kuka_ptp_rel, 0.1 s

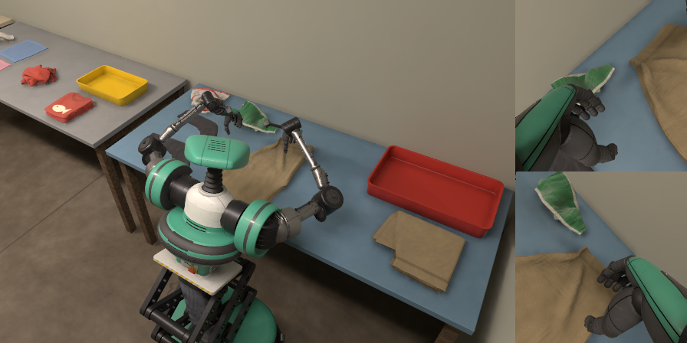R joints 98 26 -56 95 59 -87 40, 623 -12 126, -2 8 -100, 94 35 1, 56, tips 15 11 124, 21 82 126, 4 82 126, -13 82 121, -28 84 109. L joints 83 59 -37 107 70 -89 29, 594 260 132, -3 -8 -100, -99 15 2, 55, tips 15 -12 124, 21 -81 125, 4 -82 125, -13 -83 122, -27 -85 109. Torso joints 95. Base. Camera -611 -704 1296, 60 42 -68, 55 -84 -3

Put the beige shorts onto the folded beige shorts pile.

R: PTP_REL {A1 0.16, A2 -0.42, A3 0.22, A4 -2.31, A5 0.19, A6 0.45, A7 -0.98}
R: GRIP(55.7)
L: PTP_REL {A1 1.23, A2 -2.93, A3 -1.25, A4 -1.93, A5 -1.46, A6 -0.37, A7 0.42}
L: GRIP(54.8)
